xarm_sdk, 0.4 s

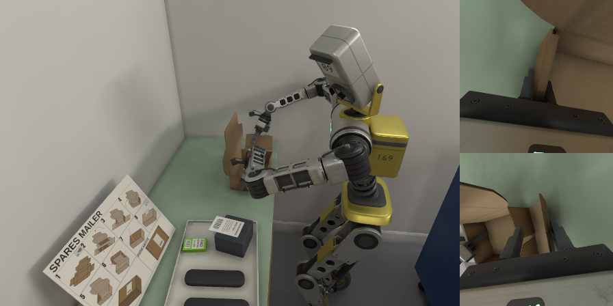R 485 -341 871, 35 43 -83, 5 -90 -44, 50. L 468 -24 800, 36 2 -93, 6 -100 0, 10. Base. Camera 155 1002 1641, 28 -81 -52, -95 -30 -5
right.set_servo_cartesian([485.3, -340.8, 870.7, -152.3, -19.7, -6.8])
right.set_gripper_position(387)
left.set_servo_cartesian([467.5, -23.9, 800.0, 180.0, -21.2, 3.2])
left.set_gripper_position(74)
base.move(0.0, 0.0, 0.0)

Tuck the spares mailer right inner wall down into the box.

right.set_servo_cartesian([483.5, -284.8, 863.4, -137.4, -16.5, -11.3])
right.set_gripper_position(386)
left.set_servo_cartesian([468.5, -24.0, 792.7, 180.0, -22.1, 3.1])
left.set_gripper_position(69)
base.move(0.0, -0.3, -0.1)
